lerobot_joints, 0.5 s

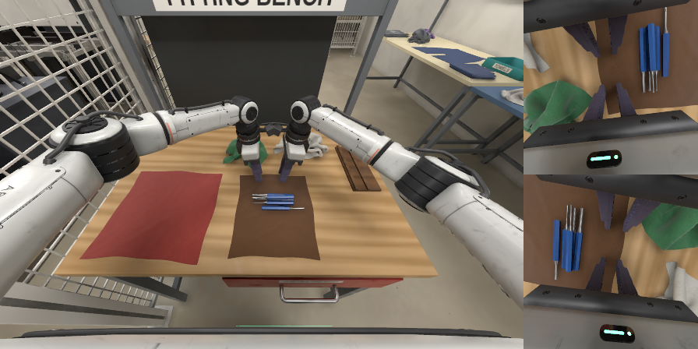R joints 69 15 -67 62 70 -89 -48, 572 -77 885, 0 14 -99, 100 1 0, 25. L joints 83 6 -96 53 94 -75 -44, 573 11 884, 0 -14 -99, -100 0 0, 26. Torso joints 403. Base. Head 0 49. Camera 148 0 1369, 66 0 -75, 0 -100 0
{"right_j1.pos": 69.1, "right_j2.pos": 14.5, "right_j3.pos": -67.4, "right_j4.pos": 61.7, "right_j5.pos": 70.0, "right_j6.pos": -89.1, "right_j7.pos": -48.1, "right_grip.pos": 20, "left_j1.pos": 83.4, "left_j2.pos": 5.7, "left_j3.pos": -96.2, "left_j4.pos": 52.8, "left_j5.pos": 94.4, "left_j6.pos": -74.6, "left_j7.pos": -43.6, "left_grip.pos": 21, "t1.pos": 402.9, "forward.pos": 0.0, "left.pos": 0.0, "turn_left.pos": 0.0, "pan.pos": 0.0, "tilt.pos": 48.7}

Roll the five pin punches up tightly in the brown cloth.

{"right_j1.pos": 68.5, "right_j2.pos": 14.4, "right_j3.pos": -67.6, "right_j4.pos": 61.3, "right_j5.pos": 69.7, "right_j6.pos": -88.3, "right_j7.pos": -48.5, "right_grip.pos": 20, "left_j1.pos": 82.6, "left_j2.pos": 5.5, "left_j3.pos": -96.3, "left_j4.pos": 52.4, "left_j5.pos": 94.0, "left_j6.pos": -74.0, "left_j7.pos": -43.7, "left_grip.pos": 21, "t1.pos": 402.9, "forward.pos": -0.1, "left.pos": 0.0, "turn_left.pos": 0.0, "pan.pos": 0.0, "tilt.pos": 48.6}
